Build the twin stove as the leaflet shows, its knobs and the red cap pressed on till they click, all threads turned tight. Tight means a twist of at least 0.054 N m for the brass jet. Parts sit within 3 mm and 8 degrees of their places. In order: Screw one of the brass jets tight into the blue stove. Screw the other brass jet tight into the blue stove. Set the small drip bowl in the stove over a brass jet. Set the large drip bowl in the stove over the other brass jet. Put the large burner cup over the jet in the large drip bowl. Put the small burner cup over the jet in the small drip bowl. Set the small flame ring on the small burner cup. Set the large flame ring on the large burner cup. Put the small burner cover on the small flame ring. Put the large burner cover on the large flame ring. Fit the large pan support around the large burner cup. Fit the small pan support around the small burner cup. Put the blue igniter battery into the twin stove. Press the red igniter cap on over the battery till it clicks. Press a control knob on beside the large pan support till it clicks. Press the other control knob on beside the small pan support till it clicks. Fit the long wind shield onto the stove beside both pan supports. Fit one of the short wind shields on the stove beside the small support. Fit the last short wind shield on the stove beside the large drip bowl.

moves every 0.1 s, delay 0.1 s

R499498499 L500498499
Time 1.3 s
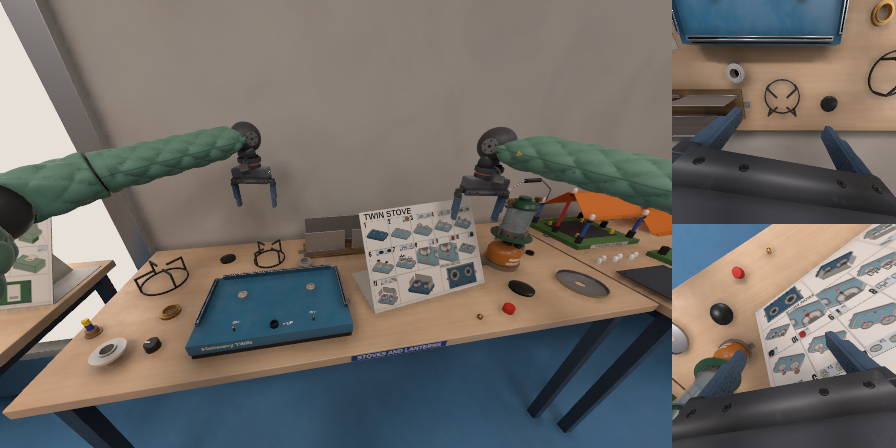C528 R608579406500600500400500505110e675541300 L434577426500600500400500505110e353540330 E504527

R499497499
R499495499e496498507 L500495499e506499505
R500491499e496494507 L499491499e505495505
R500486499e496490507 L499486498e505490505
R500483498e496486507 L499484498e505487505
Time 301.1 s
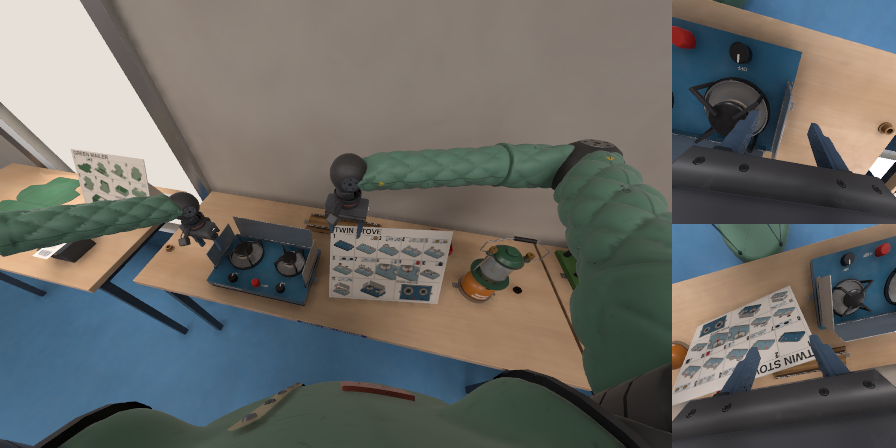C549 R510635355500600500402500521070e636573349 L383680373501600500402501521069e320568279 E496549

L509478459
L512486449
L512494448500500501500
L510498456
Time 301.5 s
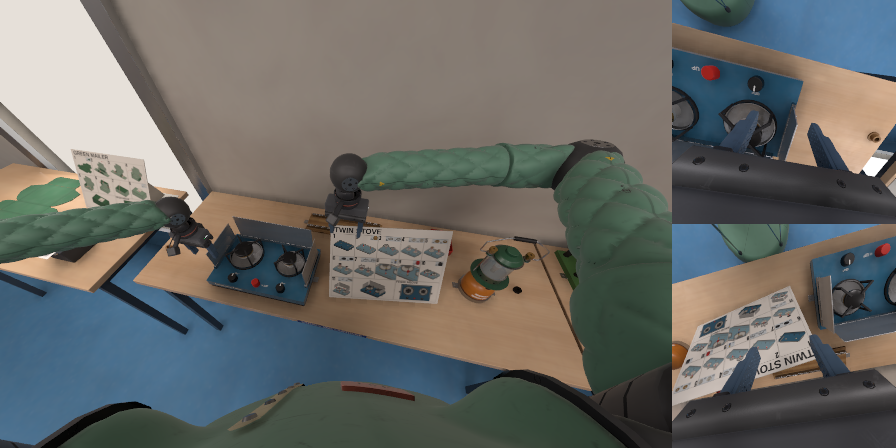C549 R510635355500600500402500521070e636573349 L387672354500600501402500521069e314565264 E496549

L508500468e497499490
L505501482
L503500493
hold
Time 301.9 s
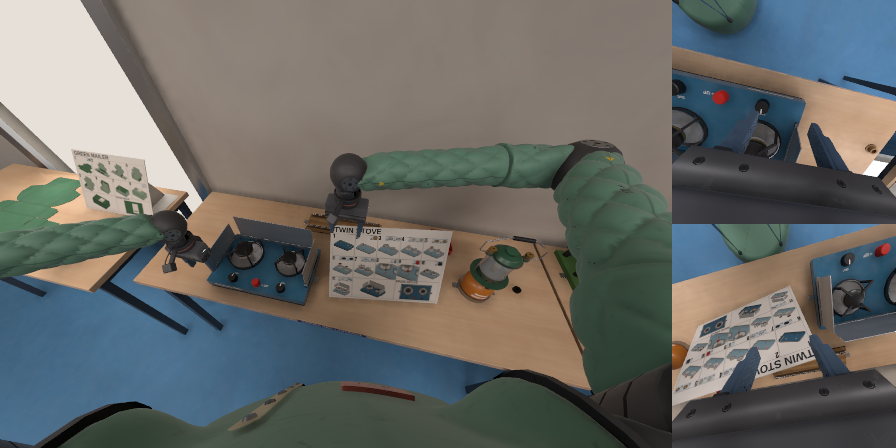C549 R510635356500600500402500521070e636573350 L389673346500600501402499521069e313564260 E496549

L501498499
hold
hold
hold
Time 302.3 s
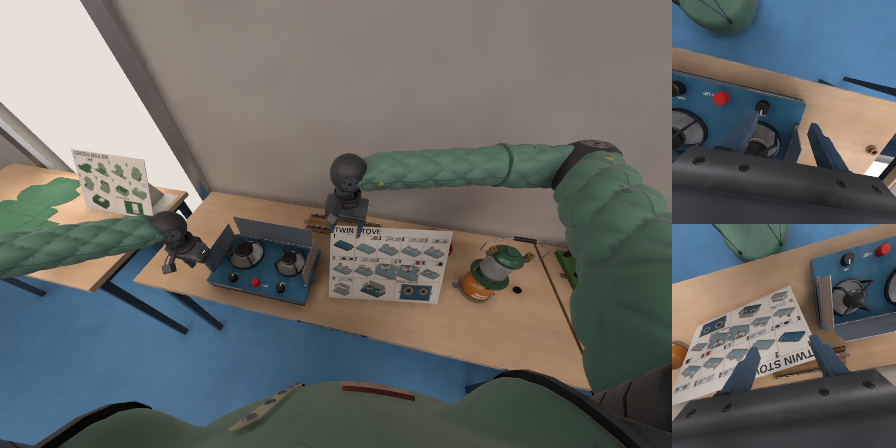C549 R510635356500600500402500521070e636573349 L389673345500600501402500521069e313564259 E496549

hold
hold
hold
hold
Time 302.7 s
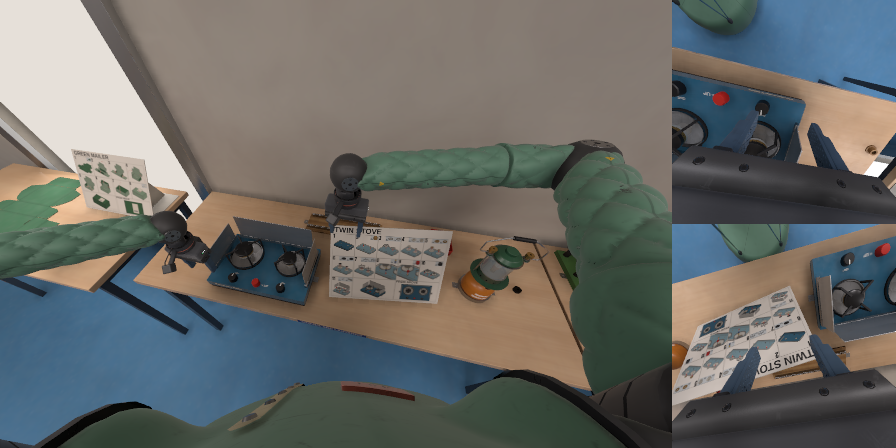C549 R510635356500600500402500521070e636573349 L389673345500600501402500521069e313564259 E496549

hold
hold
hold
hold
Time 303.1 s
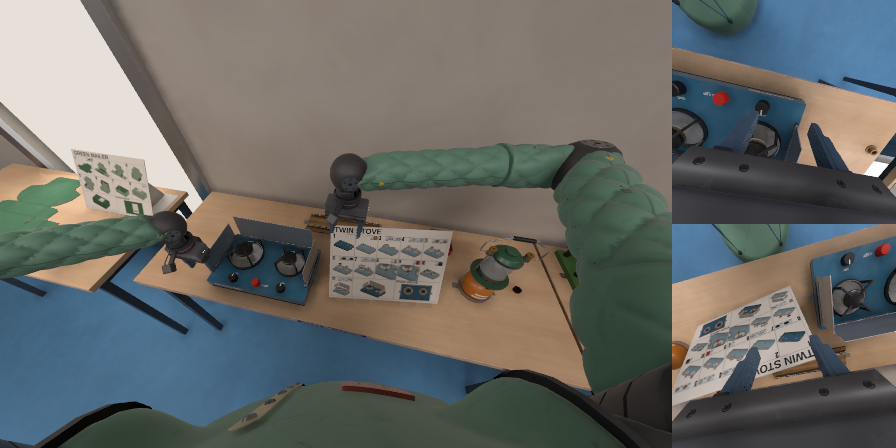C549 R510635356500600500402500521070e636573349 L389673345500600501402500521069e313564259 E496549

done
